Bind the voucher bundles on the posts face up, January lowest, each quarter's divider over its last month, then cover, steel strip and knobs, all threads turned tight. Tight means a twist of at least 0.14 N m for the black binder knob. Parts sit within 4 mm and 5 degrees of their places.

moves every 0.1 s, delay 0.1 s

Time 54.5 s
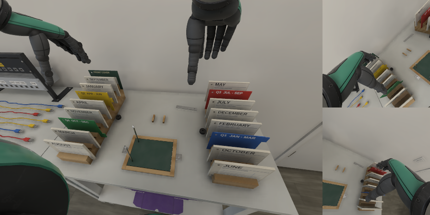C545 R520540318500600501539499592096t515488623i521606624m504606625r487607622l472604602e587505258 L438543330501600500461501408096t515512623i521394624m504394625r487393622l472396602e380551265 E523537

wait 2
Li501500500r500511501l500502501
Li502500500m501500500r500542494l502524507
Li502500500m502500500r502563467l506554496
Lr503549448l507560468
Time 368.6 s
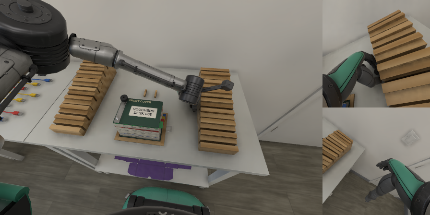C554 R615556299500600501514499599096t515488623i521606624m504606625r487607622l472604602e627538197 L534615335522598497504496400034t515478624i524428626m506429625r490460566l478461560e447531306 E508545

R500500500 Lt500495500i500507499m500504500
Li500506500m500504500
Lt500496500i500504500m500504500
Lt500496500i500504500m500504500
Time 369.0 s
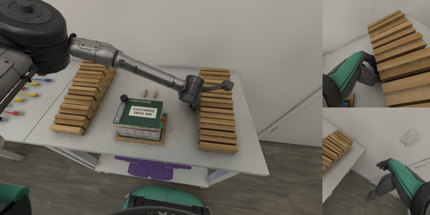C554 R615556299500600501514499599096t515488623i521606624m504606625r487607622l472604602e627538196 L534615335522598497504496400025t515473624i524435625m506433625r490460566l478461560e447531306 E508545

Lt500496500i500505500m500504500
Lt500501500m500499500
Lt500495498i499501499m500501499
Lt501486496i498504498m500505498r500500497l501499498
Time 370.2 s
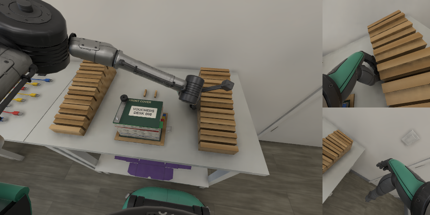C554 R615556299500600501514499599096t515488623i521606624m504606625r487607622l472604602e627538197 L534615335522598497504496400018t515470624i524437625m506435625r490460559l479460554e447531306 E508545

L499479500i498507498l500499498
L499458500t501485496l500499498
L499447500500502499500t501484495i498508498m500508497r499499499e487472496
L497447499500504500500t502483494i499509497e485470494
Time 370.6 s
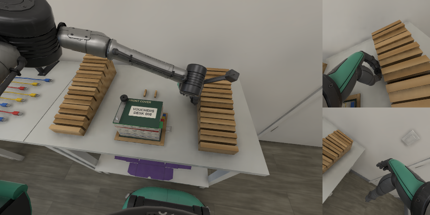C554 R615556299500600501514499599096t515488623i521606624m504606625r487607622l472604602e626538196 L534603335522598497503497400018t515470624i523437625m506436625r490459557l478458552e445527306 E508545

L487453498500510500500t502482494r500498499e474474492
L476461497499516500500
L462477496499519500500
L454486495500519500500
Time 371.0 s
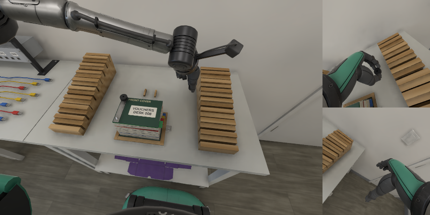C554 R615556299500600501514499599096t515488623i521606624m504606625r487607622l472604602e626538197 L527585334521597494487497401018t515469624i524438625m506436625r490457556l478458551e433516302 E508545

L450494493499519500500
L451496493499519500500e445505472
L451497493499519500500e449506468
L451496493499519500500
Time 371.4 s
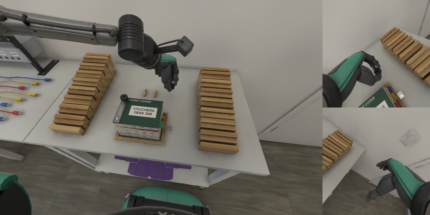C554 R615556299500600501514499599096t515488623i521606624m504606625r487607622l472604602e627538197 L506582331519597488460497408018t515469624i524438625m506436625r490457556l478458551e409517293 E508545

L450497493499519500500
L450496494500519500500
L451496494500520500500
L452496494499519501500
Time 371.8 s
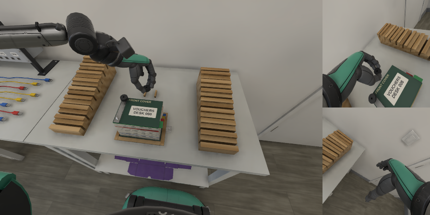C554 R615556299500600501514499599096t515488623i521606624m504606625r487607622l472604602e627538196 L485581328516597484437498422018t515469624i524438625m506436625r490457556l478458551e390523278 E508545

L457496494499517501500
L464497495499515501500
L479498498499509500500
hold
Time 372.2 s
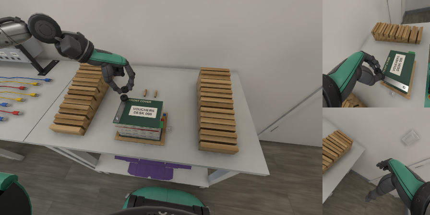C554 R615556299500600501514499599096t515488623i521606624m504606625r487607622l472604602e627538197 L468579326511597481421497438018t515469624i524438625m506436625r490457556l478458551e381529265 E508545

L499500500500501501500
hold
hold
hold
B496500500
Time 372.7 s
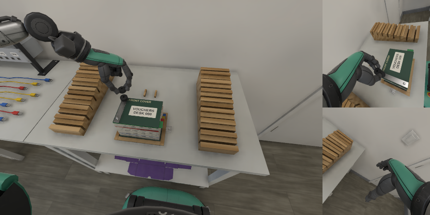C554 R615556299500600501514499599096t515488623i521606624m504606625r487607622l472604602e627538197 L468579326511598481421497439018t515469624i524438625m506436625r490457556l478458551e381529264 E508545

B483500500
B467500499
B456500499
B455500499
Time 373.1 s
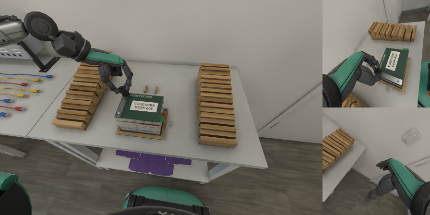C554 R615556298500600500514500599096t515488623i521606624m504606625r487607622l472604602e627538197 L467580325511597480421496439018t515469624i524438625m506436625r490457556l478458551e381529265 E508545

L500498497t501483494i498509497m500509496r499500500 B464500499
B480500499
hold
hold
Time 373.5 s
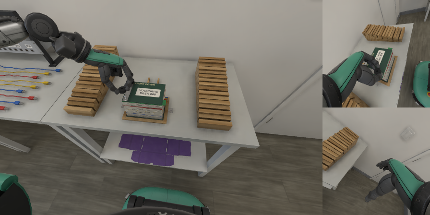C553 R615555299500600502514498599096t515488623i521606624m504606625r487607622l472604602e627538199 L468579326511598481421497439018t515469624i524438625m506436624r490457556l478458551e381530267 E508545

hold
hold
hold
hold
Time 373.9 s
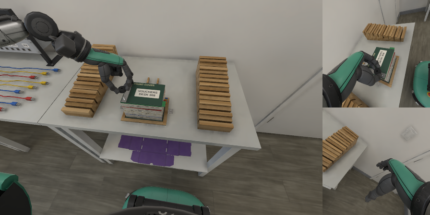C554 R615556299500600501514499599096t515488623i521606624m504606625r487607622l472604602e627538197 L468579326511598481421497439018t514469624i524438625m506436624r490457556l478458551e381529265 E508545

hold
hold
hold
hold
